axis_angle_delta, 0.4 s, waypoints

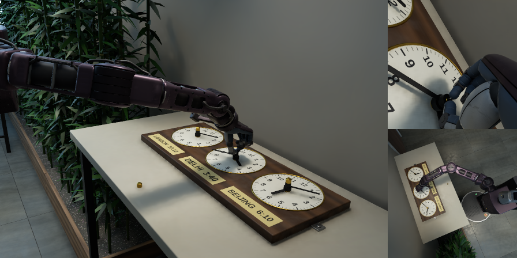R 628 -397 43, 9 -14 -99, 96 29 5, 0, tips 15 31 90, 15 48 91, 6 37 62, -8 34 55, -17 32 50. Base. Camera 10 -1108 474, 51 78 -36, 84 -54 3

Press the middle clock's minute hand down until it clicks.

position: -0.1 0.0 -1.6; rotation: -0.46 0.87 0.19 0.6; gripper: 0.0; thumb: 0.0 0.1 0.1; index: 0.0 -0.5 0.1; middle: 0.0 0.0 0.0; ring: 0.0 0.0 -0.1; little: 0.0 0.0 0.0
base: 0.0 0.0 0.0
